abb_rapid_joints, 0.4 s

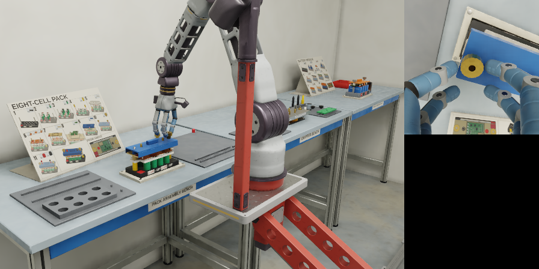R joints 4 19 124 5 33 -119, 718 -19 997, 8 4 -100, -37 93 1, 33, tips 18 -24 146, 18 24 147, -18 24 146, -18 -24 146. Torso joints 450. Base. Camera -374 989 1430, 64 -72 -29, -74 -67 1
MoveAbsJ [3.8,18.6,123.5,4.9,33.4,-119.2], vmax, fine, tool0;
g_MoveTo 32.5;
Set_thumb [18.3,-24.1,146.2];
Set_index [18.4,24.5,146.6];
Set_middle [-18.4,23.9,146.4];
Set_ring [-18.4,-24.1,146.4];
Set_torso [450.3];
Set_base [0.0,0.0,0.0];

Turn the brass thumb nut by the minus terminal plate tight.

MoveAbsJ [4.2,18.8,123.1,8.8,35.6,-153.4], vmax, fine, tool0;
g_MoveTo 9.5;
Set_thumb [18.3,-17.2,146.2];
Set_index [18.4,19.2,146.2];
Set_middle [-18.4,16.2,146.4];
Set_ring [-18.4,-16.3,146.4];
Set_base [0.0,0.1,0.0];
